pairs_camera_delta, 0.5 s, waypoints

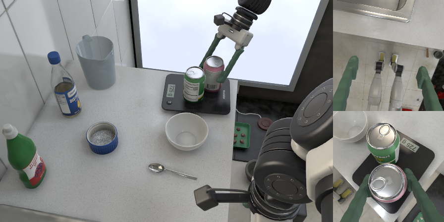R 148 -125 1081, -44 81 38, -63 -58 51, 64. L 145 220 572, 1 66 75, 18 -74 65, 124. Camera 821, -1 -66 -75

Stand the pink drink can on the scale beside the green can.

R: position x=+0 y=+1 z=+2 rotation rx=+0.0 ry=+0.0 rz=-0.1 grip=+29 | L: position x=+0 y=+0 z=+0
